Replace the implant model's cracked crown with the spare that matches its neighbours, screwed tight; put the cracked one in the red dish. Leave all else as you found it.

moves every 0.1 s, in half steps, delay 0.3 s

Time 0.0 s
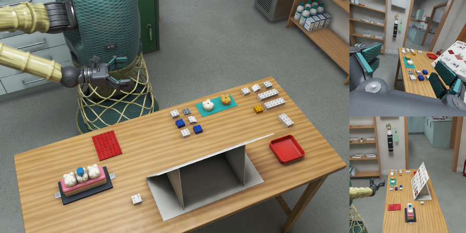C551 R456745513598506518518507402112e295681501

hold
R500496500
R500488500e500488500
R502478500e500478498
R502468500e500466498
R500460500e500460502
R500448500e497454505
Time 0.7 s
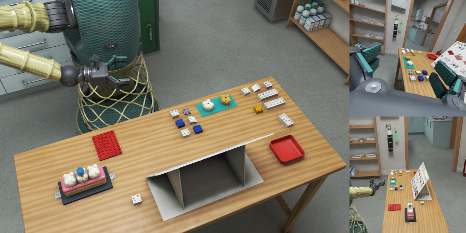C551 R455743513598506519518507402112e295680502

R502450500e497454503
R502454500e500456502
R500462500e500460500
R500462502e500462500
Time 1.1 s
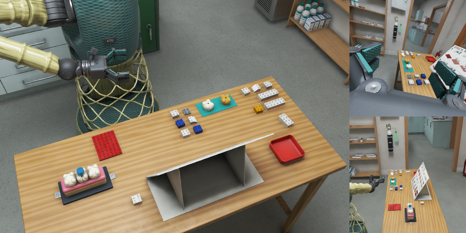C551 R455733513598506518518507402112e294672502

R500462502e500462498
R502456500e500458500
R502458500e500458500
R502462500e500460500
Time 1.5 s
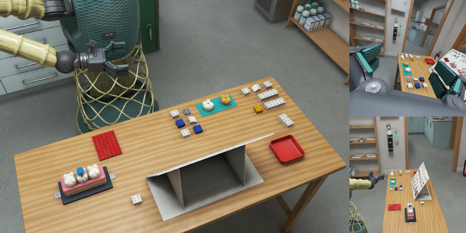C551 R455724513598506519518507402112e294663502

R500464500e500464498
R500458500e498460500
R500456500e500456500
R502456500e500456500
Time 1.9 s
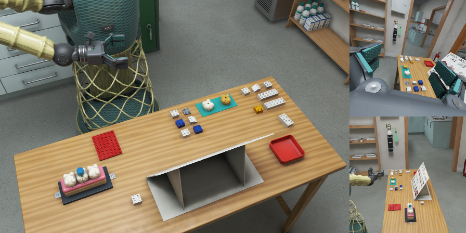C551 R456716513598506518518507402112e295654502

R502460500e500460498
R500460500e500460500
R500460500e500458500
R501460502e500458500
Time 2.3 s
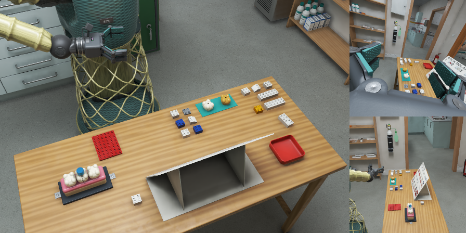C551 R456706513598506518518507402112e294645502

R502464500e500462498
R502472500e501468494
R500484500e501480494
hold
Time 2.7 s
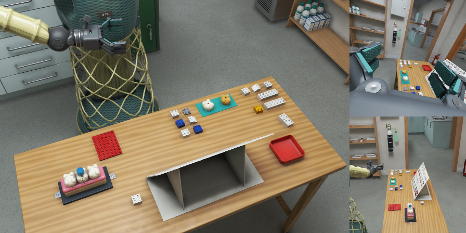C551 R456698513598506518518507402112e295636502

hold
hold
hold
hold
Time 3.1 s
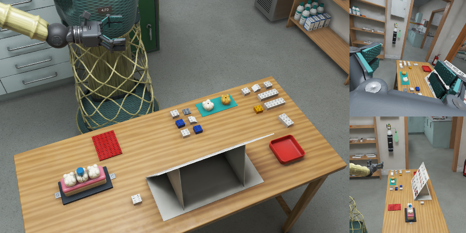C551 R455695513598506518518507402112e295631501

R489504493502500507500
R475512485507502514500
R455522474511504521500e463482540
R437532464515506531500e461466556
R426538459518508537500e477434568
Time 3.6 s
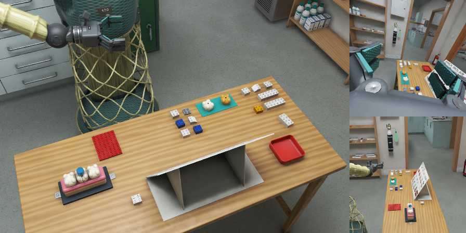C551 R455695512598508519518508402112e294630503

R423538460519510540500e500410574
R419542459519512542496e521400575
R408546457519516548500e537394577
R396550454520520550494e555388576
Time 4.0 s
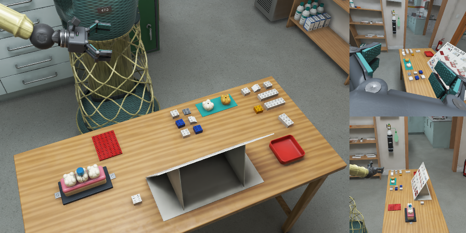C551 R439703504594529516509524403112e287618518

R393550457520522550500e580386567
R396550462519524550495e607386559
R393552467516528551500e632390549
R390552471512530550494
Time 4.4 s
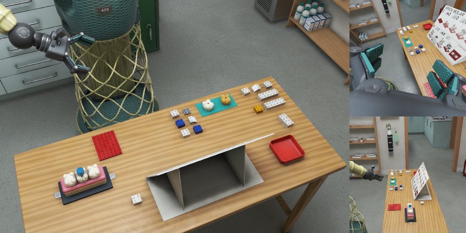C551 R421712496584552512490537408104e292603529

R385552472510532550500
R385552475508534549493
R385552480507536547500
R385554484505536547491
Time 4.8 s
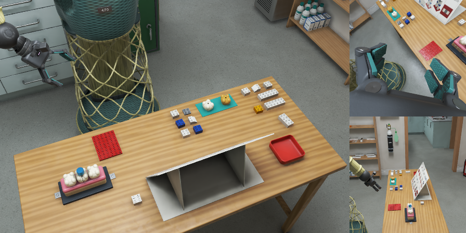C551 R395724487560580504454539420092e322578540

R384552488501538546500
R385550492497538545492
R394546496494536542500
R405542499493532535500
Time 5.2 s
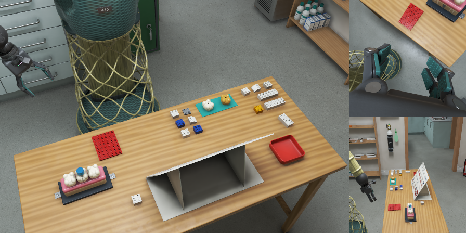C551 R369736483531595496425522438076e349573537

R432530502496522526500
R458518502498514518500
R483508502
R498502501499502504497
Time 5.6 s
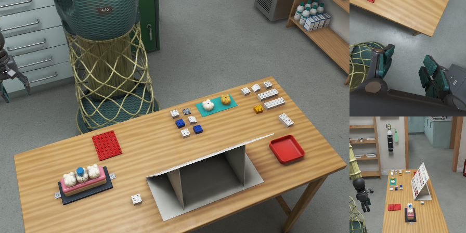C551 R350745482506599489410501457068e361576531

R500500502
hold
hold
hold
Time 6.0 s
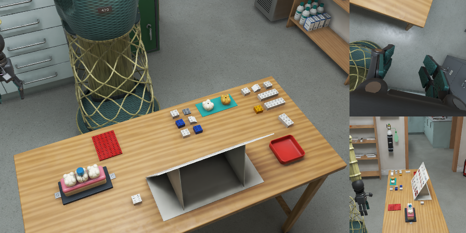C551 R344747482498599488407493463068e365578528

hold
hold
B504500505
B514500517
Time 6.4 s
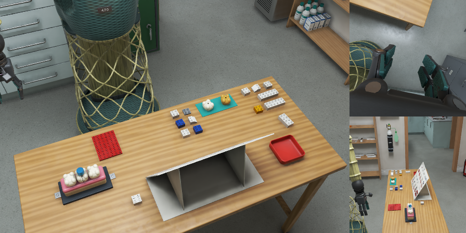C551 R344747482498599487407493463065e366578528

R503500497 B526501533
R508502492 B538502549
B547503559
B553503565
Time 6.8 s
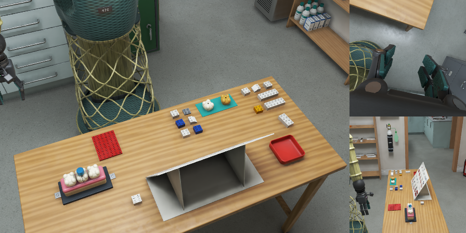C551 R348747479498599487408493461065e368578525

R502500500500498500500 B554503567
B552503565
B547503559
B538502546
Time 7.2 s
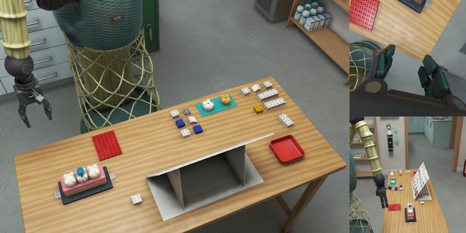C551 R383747452500599487416493446065e395578502

B527501531
R495496505 B513500515
R491496504498502500500
hold
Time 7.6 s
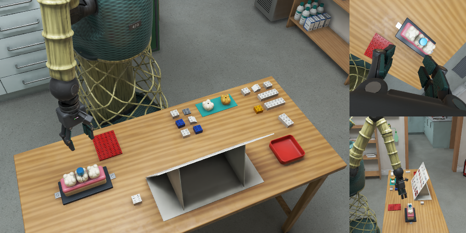C551 R423748431502599488427493432065e425578482

hold
hold
hold
hold
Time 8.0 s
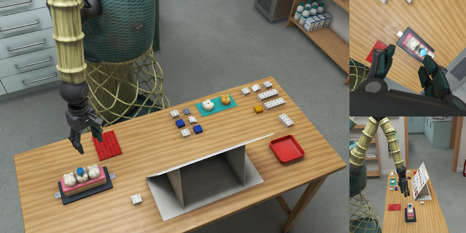C551 R428747429503599487429493430065e430578480

R491504494504502501500
R484512482510502502500
R468522461516506502500
R454532445516508502490
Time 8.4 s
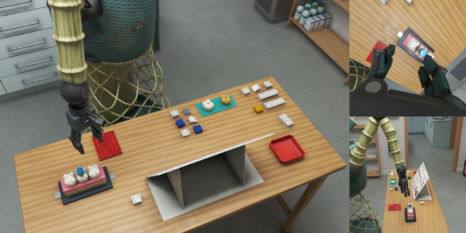C551 R428747429503599487429493430065e431578479

R452544445508508502500
R459550451500508502491
R476542473500506500500
R492530492504502501500
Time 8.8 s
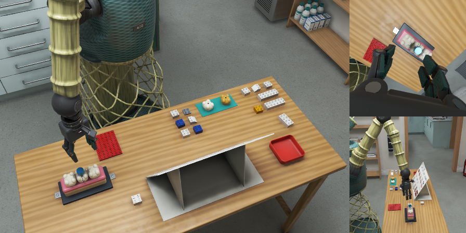C551 R421751421501600497426499433063e435584471

R500516500504500501500
hold
hold
R500498502
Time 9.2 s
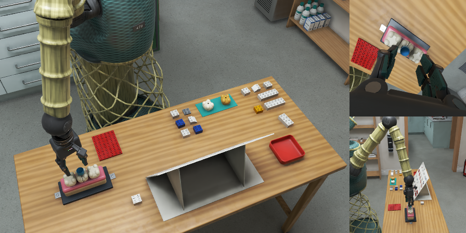C551 R415761415500600499423500436054e432592459

hold
hold
hold
R502498500
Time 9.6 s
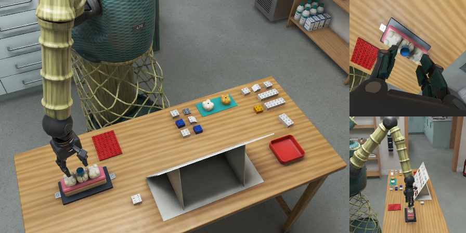C551 R415762415500600500423500436054e432593459

hold
hold
hold
hold
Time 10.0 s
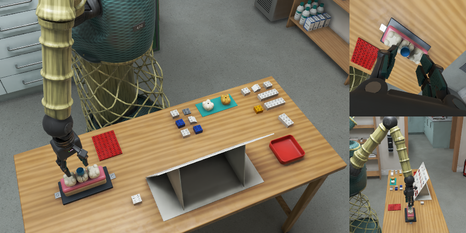C551 R416761415500600500423500436054e433593459

R506506501500500500494
R512514501500500500484
R515528499
R513540499500500502496
R508536500
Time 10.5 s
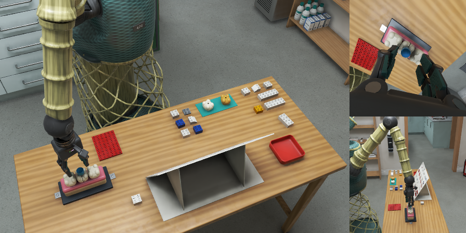C551 R417762415500600500423500436048e433593458

R504526501500500500500
R501512502
hold
hold
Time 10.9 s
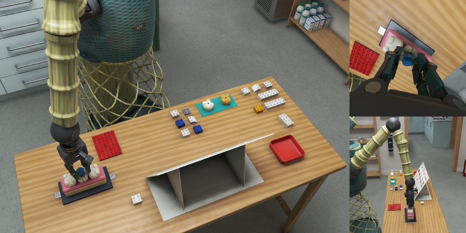C551 R419770414499600500423500436035e434598453

R500498500500500500477
hold
R500500500
hold
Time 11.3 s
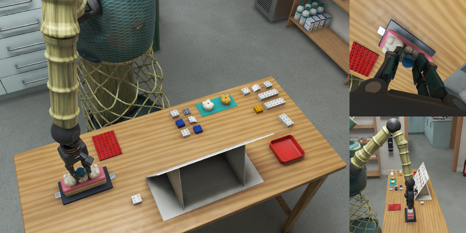C551 R419771415500600500423500436035e433599452

hold
hold
R502500500500454500500
R502500500500406500500
R502500500500390498500
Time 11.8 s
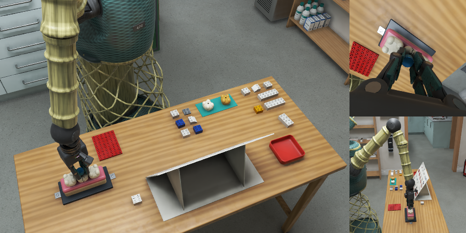C551 R419771415500600500423500436022e433599452

R502500500500388498500e436494490
R502500500500388498500
R502500499502388499500
R502500499502388499500
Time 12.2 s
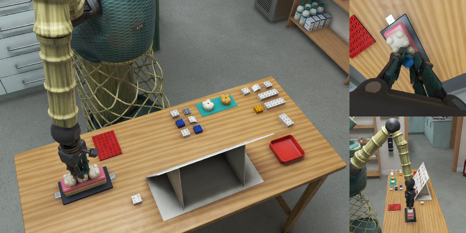C551 R419771415499600500467500406022e426598451

R502500499502388499500
R502500499502388499500
R502500499500388498500e442502492
R502500499500388498500
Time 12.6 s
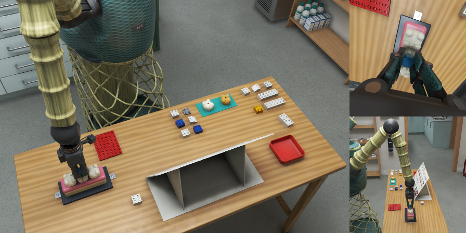C551 R418771415500600500548500412022e416598449

R502500499500388498500
R502500499500388498500e434508492
R502500499500388498500
R502500499500388498500e421516493
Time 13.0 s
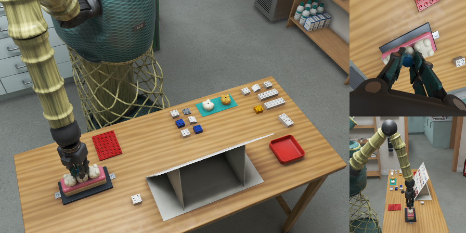C551 R418771415500600500597500476022e406598448

R502500499500388498500
R502500499500388498500e405526491
R502500499502388499500
R502500499502388499500e395538492
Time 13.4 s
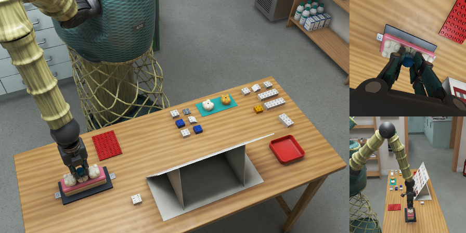C551 R418771415500600500583500556022e393600447

R502500499500388498500e396544495
R504500499500388498500
R504500499500390498500e410548496
R504500499502388499500
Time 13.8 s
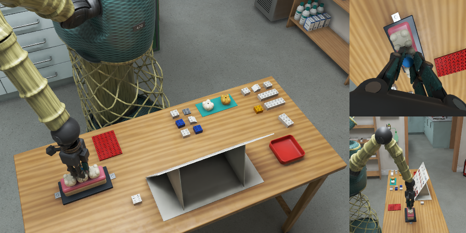C551 R418771415499600500514500599022e375605445

R502500499502388499500e424548498
R502500499502392499500
R502500499500392498500e444542501
R502500499500392498500
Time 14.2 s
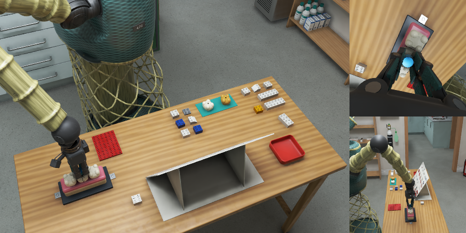C551 R418770415499600500436500577022e357614445

R502500499500396498500e456536502
R504500499500430498500
R504500499500470498500
hold
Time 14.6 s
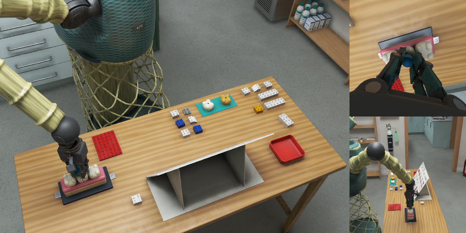C551 R418770415499600500400499507022e346622445

hold
R502500500500500500500
hold
hold
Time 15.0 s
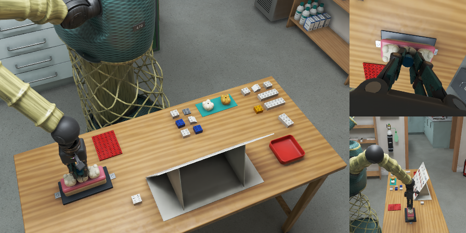C551 R418770415500600500403499475022e342625445

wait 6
R502500500500546500513
R502500499500590500500e527478498
R502500499500606500500
R500498502500606500500e539468501
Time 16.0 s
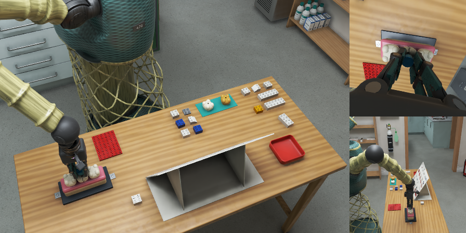C551 R418770415500600500402500479022e343625445

R500498502498608500500
R500500502498610500500e553462501
R502498500500610500500
R502498500500610500500e565462502
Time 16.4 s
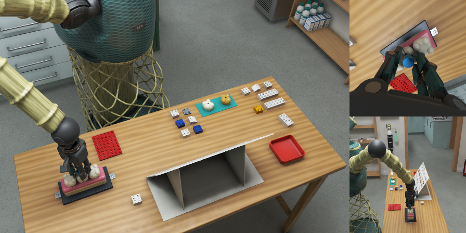C551 R419771414500600500416500554035e350619445

R500500502500612500500
R501498502500612500500
R502498500500610500500e583466504
R500498500500610500500
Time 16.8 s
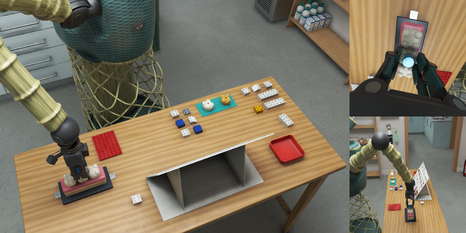C551 R418771414500600500484500599035e364610445

R500500500500610500500
R500498500500612502500
R501498502500612502500e571484505
R501498502500610500500
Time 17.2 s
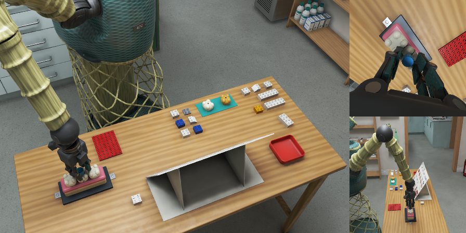C551 R418771414500600500562500578035e382603446

R500500502500610500500
R500500500500610500500
R502500500500610500500
R500498500500610500500
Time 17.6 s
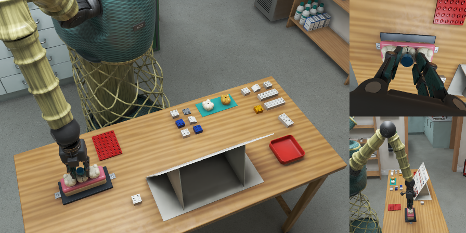C551 R419770415500600500600500506035e398599447

R500498500498610500500
R500500500500608502500
R500500502500610500500
R502498500500610500500
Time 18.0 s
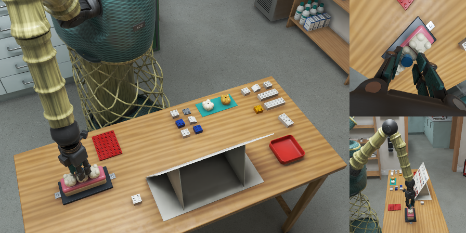C551 R419770414500600500571500430035e409598448

R500500502500610500500e542502506
R500500500500604502483
R502500500500536500500
R502498500500448500500
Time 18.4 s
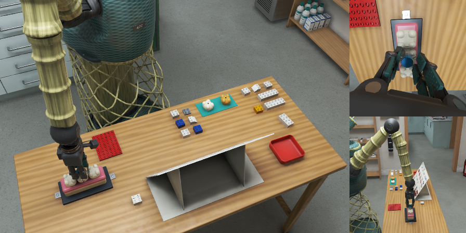C551 R419770414500600500496500400035e419598450

R500498500500398498500
R500498500500386498500
R502498499500386500500e444498492
R502498499500388500500
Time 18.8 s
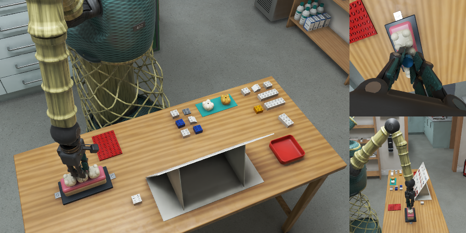C551 R419771415500600500492500400023e423598450

R502498499500386498500
R502498499500386498500
R502498499500388498500
R502498499500388498500
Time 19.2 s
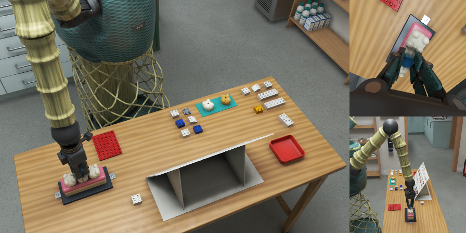C551 R418771415499600500569501427022e413598449

R502498499500388498500
R502498499500388498500
R502498499500386498500
R502498499500386498500e415518493
